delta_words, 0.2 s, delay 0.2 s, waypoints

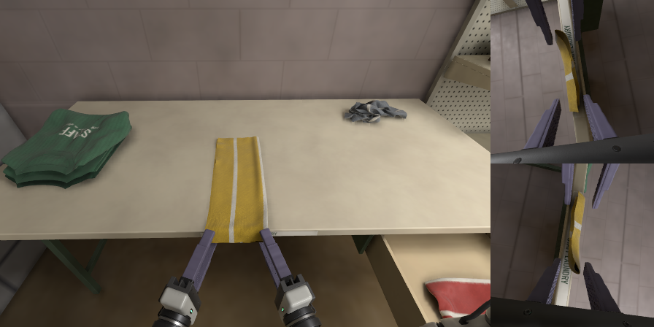R 49 522 330, -33 -8 94, 0 -100 -9, 44. L -87 522 328, 29 -8 95, 0 100 9, 44. Base. Head 0 40. Camera 1336, 0 64 77, 100 0 0

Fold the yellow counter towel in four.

R up 11 L up 10 tipaway 0 B500500500 E500500
